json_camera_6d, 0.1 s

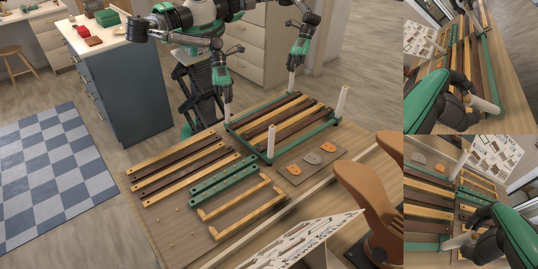R 109 -159 1174, 10 75 65, 13 64 -76, 30, tips 14 24 124, 23 68 125, 6 69 125, -10 42 58, -22 41 53. L 444 -326 1314, 11 74 66, 63 -57 53, 30, tips 14 -24 124, 23 -69 125, 5 -69 125, -10 -43 59, -22 -41 54. Base. Camera 839, -11 -76 -65
{"right": {"position": [0.109, -0.159, 1.174], "rotation": [0.986, -0.164, 0.032, 0.131, 0.640, -0.757], "gripper": 0.030, "thumb": [0.014, 0.024, 0.124], "index": [0.023, 0.068, 0.125], "middle": [0.006, 0.069, 0.125], "ring": [-0.010, 0.042, 0.058], "little": [-0.022, 0.041, 0.053]}, "left": {"position": [0.444, -0.326, 1.314], "rotation": [-0.766, -0.357, 0.535, 0.632, -0.567, 0.528], "gripper": 0.030, "thumb": [0.014, -0.024, 0.124], "index": [0.023, -0.069, 0.125], "middle": [0.005, -0.069, 0.125], "ring": [-0.010, -0.043, 0.059], "little": [-0.022, -0.041, 0.054]}, "base": [0.000, 0.000, 0.000]}

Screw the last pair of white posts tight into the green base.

{"right": {"position": [0.107, -0.159, 1.175], "rotation": [0.865, -0.396, 0.310, 0.491, 0.533, -0.689], "gripper": 0.032, "thumb": [0.015, 0.023, 0.124], "index": [0.023, 0.070, 0.126], "middle": [0.007, 0.070, 0.125], "ring": [-0.010, 0.041, 0.064], "little": [-0.022, 0.039, 0.059]}, "left": {"position": [0.443, -0.325, 1.315], "rotation": [-0.947, -0.118, 0.298, 0.300, -0.655, 0.694], "gripper": 0.031, "thumb": [0.014, -0.024, 0.124], "index": [0.023, -0.071, 0.125], "middle": [0.006, -0.070, 0.125], "ring": [-0.010, -0.042, 0.063], "little": [-0.022, -0.040, 0.057]}, "base": [0.000, 0.000, 0.000]}
